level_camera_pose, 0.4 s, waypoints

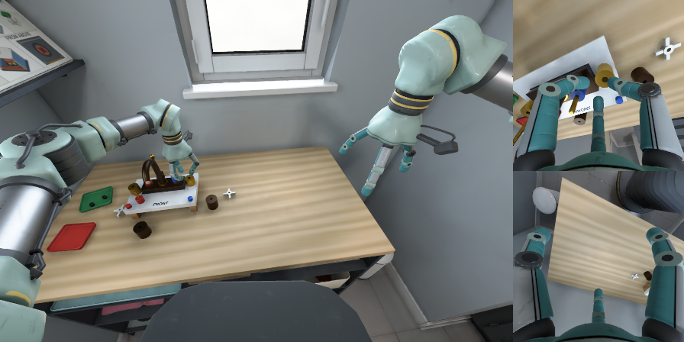R 277 306 332, 0 100 0, -100 0 -1, 142, tips 0 -82 147, 71 41 147, -71 41 147. L -278 500 513, -3 100 -1, 97 3 26, 31, tips 0 24 146, 21 -12 145, -19 -11 145. Base. Camera 627, 0 69 72, 100 0 0
R569576333500600500400500499142t500500500i500500500m500500500 L430625378497600499597503526031t500500500i500500500m500500500 B500500500

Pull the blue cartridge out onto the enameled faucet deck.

L420620377497600499596504527034t500501500i501499501m497498501 B500501500
